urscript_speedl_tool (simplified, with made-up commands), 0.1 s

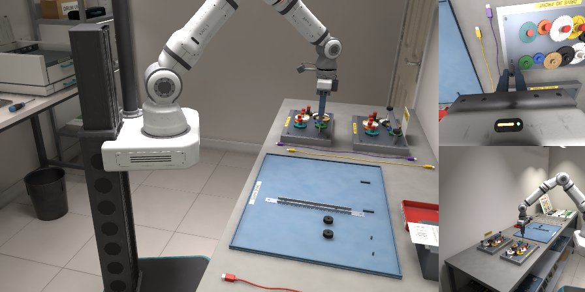R 366 484 1347, -1 100 0, 28 0 96, 13. Base. Camera 615, 0 42 91, 100 0 0

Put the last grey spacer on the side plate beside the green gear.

speedl(in_tool([0.004, 0.000, 0.017, 0.00, 0.00, 0.00]), a=5)
rq_move(255)
set_base([0.000, 0.000, 0.00])
